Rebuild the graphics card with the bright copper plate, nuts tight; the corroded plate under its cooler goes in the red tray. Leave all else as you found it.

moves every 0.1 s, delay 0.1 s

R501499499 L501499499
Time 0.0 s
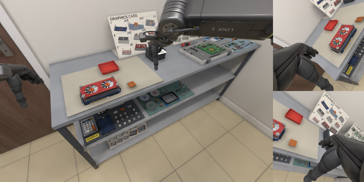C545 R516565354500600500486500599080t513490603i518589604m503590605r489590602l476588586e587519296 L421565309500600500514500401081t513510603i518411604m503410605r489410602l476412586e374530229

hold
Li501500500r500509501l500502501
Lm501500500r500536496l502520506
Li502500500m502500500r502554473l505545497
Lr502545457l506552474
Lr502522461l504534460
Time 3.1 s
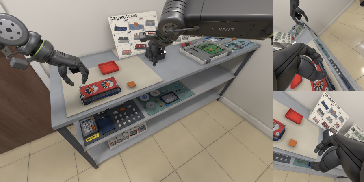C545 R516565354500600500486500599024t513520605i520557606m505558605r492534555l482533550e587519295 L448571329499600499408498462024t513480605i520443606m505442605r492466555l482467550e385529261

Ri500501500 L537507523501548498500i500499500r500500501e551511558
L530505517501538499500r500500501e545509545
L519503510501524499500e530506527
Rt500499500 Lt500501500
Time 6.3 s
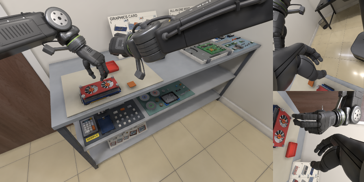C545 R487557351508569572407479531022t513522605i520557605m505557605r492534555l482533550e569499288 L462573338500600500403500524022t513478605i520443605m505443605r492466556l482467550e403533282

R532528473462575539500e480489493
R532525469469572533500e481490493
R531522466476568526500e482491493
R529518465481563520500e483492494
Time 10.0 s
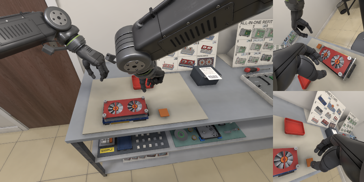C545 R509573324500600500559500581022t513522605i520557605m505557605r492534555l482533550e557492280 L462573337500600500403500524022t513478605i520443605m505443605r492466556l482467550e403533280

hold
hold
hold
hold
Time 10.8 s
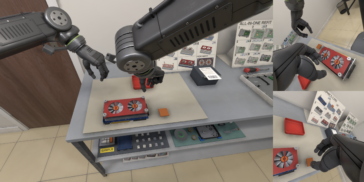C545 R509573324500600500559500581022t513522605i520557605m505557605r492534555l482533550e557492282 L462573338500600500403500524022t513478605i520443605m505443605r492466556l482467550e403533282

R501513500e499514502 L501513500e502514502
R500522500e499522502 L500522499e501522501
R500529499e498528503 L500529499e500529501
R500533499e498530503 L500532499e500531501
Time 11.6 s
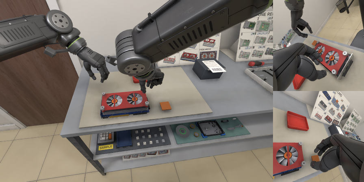C545 R509575325500600500559500581022t513522605i520557605m505557605r492534555l482533550e557491283 L462575338500600500403500524022t513478605i520443605m505443605r492466556l482467550e403533282

R500527499e500529501 L500527499e501529501
R500525499e500528500 L500525499e501528501
R500520499e501527498 L500520499e502525501
R501512499 L501512499
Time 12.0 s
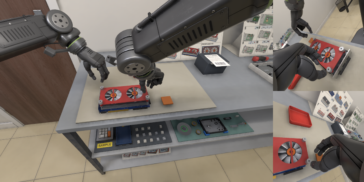C545 R509575325500600500559500581022t513522605i520557605m505557605r492534555l482533550e557491283 L462575338500600500403500524022t513478605i520443605m505443605r492466556l482467550e403533282

hold
hold
hold
R502510499 L501509499
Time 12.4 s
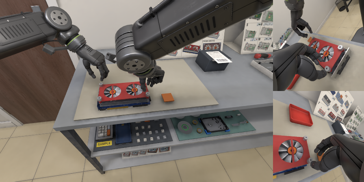C545 R509573325500600500559500581022t513522605i520557605m505557605r492534555l482533550e557492282 L462573338500600500403500524022t513478605i520443605m505443605r492466556l482467550e403533282

R503518500 L502517499
R503520500 L502520499
R502517500 L502517499500499501500
R502514499 L502514498
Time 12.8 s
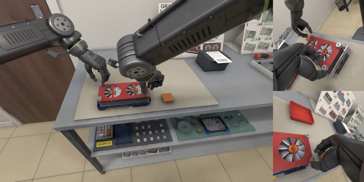C545 R509578325500600500559500581022t513522605i520557605m505557605r492534555l482533550e556493284 L462578338500600500403500524022t513478605i520443605m505443605r492466556l482467550e403535283

R501512498t500503500i500497500m500497500 L501511498t500497500i500503500m500503500
Rt500505500i500494500m500495500 L501507499500500500500t500495500i500505500m500505500
Rt500505500m500495500 Lt500495500i500506500m500505500
Rt500505500i500494500m500495500 Lt500495500i500506500m500505500
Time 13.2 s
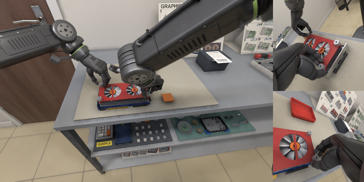C545 R510582325500600500559500581016t513525605i520553606m505553605r492534555l482533550e555495285 L462581338500600500403500523016t513475605i520446606m505447605r492466556l482467550e402537283

R501500499t500505500i500494500m500495500 Lt500495500i500506500m500505500
Rt500505500i500494500m500497500 Lt500495500i500506500m500506500
Rt500503499i500498499m500498499 L500500499t500496499i500502499m500502499
Rt501510496i499495497m500495497r500500499l500500499 Lt501490496i499505498m500505497r500500498l500500499
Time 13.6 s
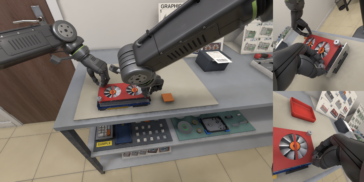C545 R510582325500600500559500581009t513528605i520549606m505551606r492534555l482533550e555495286 L462582338500600500403500523009t513473605i520451606m505450606r492466556l482467550e402537283

Rt501514495i498494497m500493496r500500497l501500498 Lt502483493i498507496m499507495l500500498
Lt502482493i498509497m499509496r500500497l501500498
Rl501500498 Lm499509496l501500498
Ri499493498r500500498l500500498 Lt501486495i498508497r500500498l501500498
Rr500500498 L501499499t501489496i499506497m500507497r500500498
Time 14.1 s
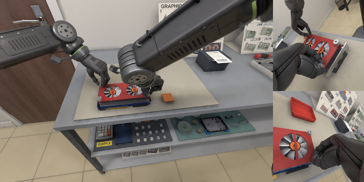C545 R510582325500600500559500581008t513529604i520549605m506550605r492534553l482533547e555495286 L462582338500600500403500523007t513470604i520452606m505450605r492466553l483467548e402537283

Lr500500498l500500498
Rr500500498l500501498 L501499499i499506498r500500498l500500498
Lr500500498
hold
Ri498494498r500501498l500501498 Lt500488496r500499498l500499498
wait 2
R501500499500485500500 L501499498500485500500e492494492
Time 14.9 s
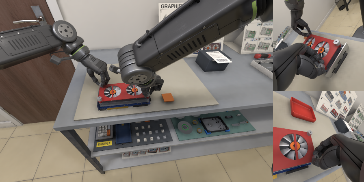C545 R510582325500600500559500581007t513529604i520548606m506550605r492534548l482535543e555495285 L462582338500600500403500523007t513471604i520452605m505450605r492466548l482466544e402537283

R501500499500468500500r500501499 L501499499500468500500r499499499l500499499
R501499499500451500500e554517507 L501498499500451500500e478479473
R500499499500441500500t500514495e574534514 L501498499500441500500t502487496i498506498
R501499499500436500500t501515494i499493497m499493497r500501499e583549514 L501498499501436500500t503485495i498507497m500508496r500499499
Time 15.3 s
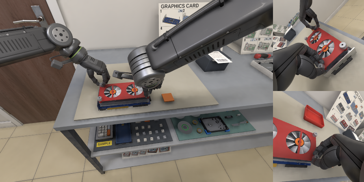C545 R510582325500600499527501596007t513529604i520548606m506550605r492535547l482535543e563496286 L463582338499600499401499488007t511471604i520452605m505450605r491465548l482465543e398534279

R501499499501434501500t501518493i499492496m499491496 L501498499501434499500t503483494i498509497m500509496e502451472
R501499499501435501500e569553502 L501498498501435498500
R501499500501436501500i498492497 L500498498501436498500t503482493e538436483
R501499500501436501500i498493498 L500498498501436499500i498508497e542448491
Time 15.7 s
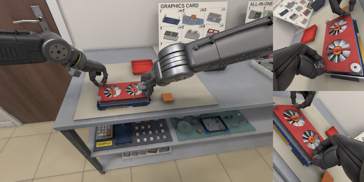C545 R509582324501600499455502589006t513529604i520547604m505550605r492536547l482535543e587510289 L463582338499600499435498424007t511471604i520453605m505451605r491464547l482465542e398518270

R501499501501434502500 L500498498501434500500e533473504
R501499501501433502500 L500499499502432500500e524498518
R500499501500432502500 L499499500502431500500t505484494m500511494e524509527
R500499501500431502500 L499498500502430500500
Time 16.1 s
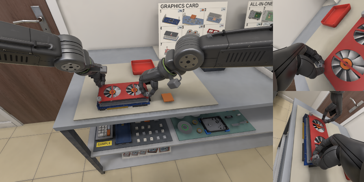C545 R510582325502600500407502537006t514530604i520548605m505550605r492536547l482535543e598524290 L462582337500600498502498400007t511470604i521452606m505449606r491464547l482465542e408507269

R499499500499430502500 L500499500501430501500e553494525
R499500500499433503500e472525530 L500499499501434501500i497510496m499510496e561490521
R498500499498438502500t499515495m500492497 L500499499500439502500t502485495i497509497m499508497e563489515
R498500499499454502500t499506498i499496499m500496499 L500499499500455501500t501493498i499504499m499504499e551492509
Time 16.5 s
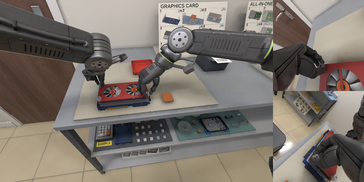C545 R510582325501600501407501463006t514530604i520548606m505550605r492536547l482535543e595535298 L462582338501600500570499429007t513471604i520452605m506450605r491464547l482465542e422506277

R498499499499473501500t500499500i500501500m500500499 L500499498500473501500t500499500i501500500m500499500
Rt500499500m500501500 L500499498t500501500i501499500m500498500
R498500498499497499500t500498500i500501500m500502500 L500499498500497500500t500501500i500498500m501498500
R498499498500516499500t500498500i500502500m500503500 L500499499500516500500t500502499i500497499m501498499
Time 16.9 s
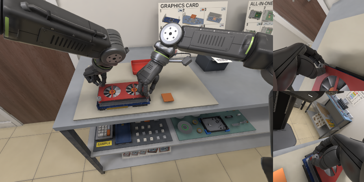C545 R510581325499600500423500436010t515528604i521550606m505551605r492536547l482535543e588537302 L462581338500600500589500454011t513473605i521451606m506448605r491464547l482465542e434503279

R499499498500538499500t500497500i500504500m500504500e522490483 L499499499500539500500t500504499i500496499m501496499
R499498498500558500500t499494500i500508499m500504500r500499503l501498502 L499498498500558500500t500505500i499492500m500494500r500500503l500501503e448503485
R499497498500568500500t498496500i499506499l501498503 L500498497500569500500i499494500m499496500r500501503e428519486
R499497498500571501500i499503500m501502500r500498506l500499505 L500498498501571499500i499497500r500502506l501502505
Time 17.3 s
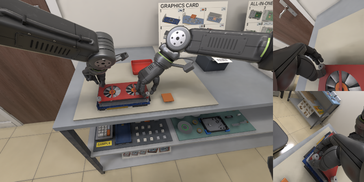C545 R510582325502600500404502474019t514524604i521555605m505555605r492535548l482534544e593534298 L462581338500600499562499422020t513477604i521445605m507444605r492464548l482465544e427503276

R498497499500569502500r500499503l500499503 L499498499501571499500r500501503l500501502
R498497498501568502500 L499498499501569499500r500500503l501502503
R499497497501567502500r500500502l500500501e488465488 L499498499502569499500r500500502
R499498497501568501500r500499502l500500501e479474500 L499498499502569498500l501501502e455551495
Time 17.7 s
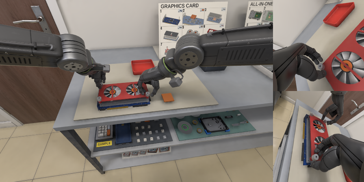C545 R510582325502600499413502549021t513522604i520557606m506557605r492534552l482533548e598523289 L463581337499600498488498401023t513478604i520443605m506443605r492466553l482467548e405512271

R499499500502570501500r500500502 L498499501502570498500r500500502l500500501
R498498502503573501500r500500502l500500501 L498500502501572498500
R499499502503574500500l500500501e435462512 L497500501501574498500r500500501l500499501
R499499500502575499500t500504500i500495500m500496500l500500502e419453503 L499500500501575497500t500496500i500504500m500504500
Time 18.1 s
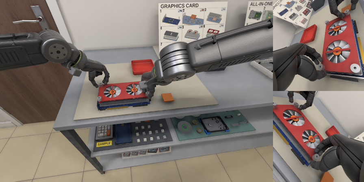C545 R510582325500600498473502596022t513522604i520557606m506557605r492534555l482533549e590514290 L463581338497600498422497438023t513478604i520443605m506443605r492466555l482468549e393527271

R500499499502575498500t500505500i500494500m500495500e406448490 L500499499500576496500t500495500
R501499499502567498500i500494500m500495500e412457484 L502499498500567496500i500504500e532522534
R502499499502545498500t500504500i500494500m500495500 L502499498499546497500t500496500i500504500m500504500
R502499499t500504500i500494500m499500500 Lt500496500i500504500m500504500e516500512
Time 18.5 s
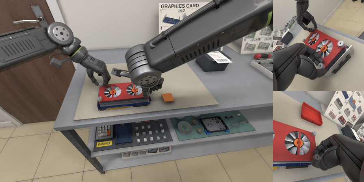C545 R510582325499600499549502587012t513527604i520550606m506553606r492534555l482533550e564499289 L462582338499600500401499511014t513474604i520447605m506447605r492466555l482467550e399540281

Rt500504500i500499500 L502499499500509499500t500496500i500504500m500504500
Rt500504499i500497499m500496499l501500499 L502499499500502500500t500501500i500505500m500499500
Rt501511496i499494497m500493497r500500498l501500498 Li500505500
R501500499500494500500t501516493i498490496m500490496 L501500499500493500500t500497499i500501500m500501500
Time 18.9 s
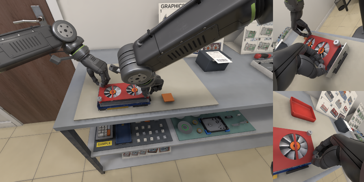C545 R510582325500600500560500580009t513529605i520549606m505551606r492534555l482533550e556496287 L463581338500600500403500524011t513473605i520451606m506449605r492466555l482467550e402540283

R501499499500479500500t501514495m500492497r500500497l501500498e515500497 L500500499500479500500t500489497i499502499m499505499r500500499l500500499
R501499499500463500500t501515494l501500498 L500499499500463500500t501488497r500500497l500500498
R501499499500448500500t501516494m499492497r500500498e557519505 L501499499500448500500i499504498
R501499499500438500500r500500498l500500498e575536511 L501499499500439500500t502489497i499506498m500505498l501500498
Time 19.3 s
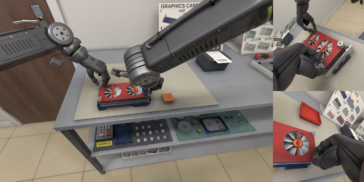C545 R510582325500600499538501593007t514529604i520547605m506550605r492534552l483533547e561496286 L462582338499600500400499498008t512471604i520451606m505449605r492466553l482467549e399538281

R501499499501433501500r500500498l500500498e582547509 L502499499501434499500t502488496i498507497m500506497r500500498l501499498
R501499499501432501500e578554504 L502498499501433499500t502486495i498508497m500507497r500500498e499455476
R501499499501431501500r499500498l500500498e568554500 L501498498501432498500t502484494i498508497m500507497r500500498l500500498
R501499500501431501500 L501498498501432498500t502482494i498509497r500500498l500500498e522456493
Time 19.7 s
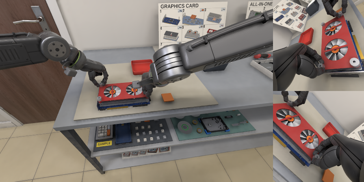C545 R509582325501600498466502594006t514530604i520547605m504550605r492533550l483533545e584508289 L462582338498600499427498432007t513471604i520452605m505450605r492466551l483466546e393527272

R501499500501431502500 L500498499501432499500r500500498e526469504
R501499501501431503500t500515494m501492496r500501499l500501499 L500498499502431499500m500508496r500500498l500500498
R501499501501431503500 L500498500502430500500t504484494i498509496m499510495r500499498l500499498
R500499501501431503500 L500499500502430500500e555476522
